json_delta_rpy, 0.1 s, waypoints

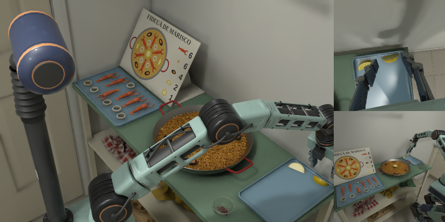R 733 -197 863, 34 5 -94, 13 -99 -1, 62. Base. Camera -303 -703 1898, 47 63 -61, 80 -60 0

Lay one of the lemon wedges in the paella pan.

{"arm": {"position": {"x": -0.4, "y": 0.7, "z": 1.4}, "rotation": {"roll": -0.2, "pitch": -0.2, "yaw": -0.1}}, "base": {"forward": 0.1, "left": -0.2, "turn_left": 0.0}}
